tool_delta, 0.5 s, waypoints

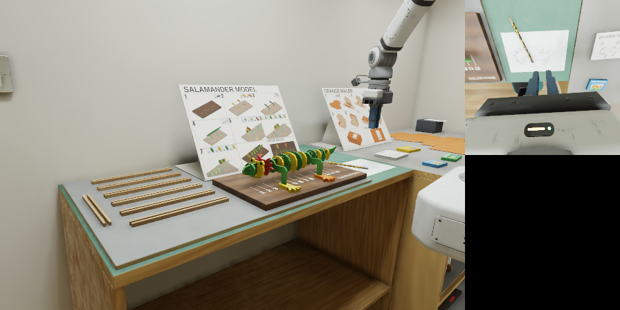R 493 142 1054, 0 100 0, 76 0 65, 14. Base. Camera 293, 1 24 97, 100 -2 0

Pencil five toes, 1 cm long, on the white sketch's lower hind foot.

R501499500500500500500 B548502452
